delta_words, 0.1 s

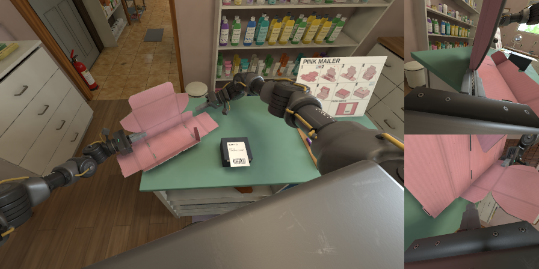R -22 592 592, -86 50 -8, -40 -78 -49, 0. L -276 603 439, 83 7 56, 56 0 -83, 3. Base. Camera 658, 0 81 58, 100 0 0

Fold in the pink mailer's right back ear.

R left 31 down 19 away 19 tipnear 7 cw 9 L down 1 away 1 tipaway 0 close 3 B500500500
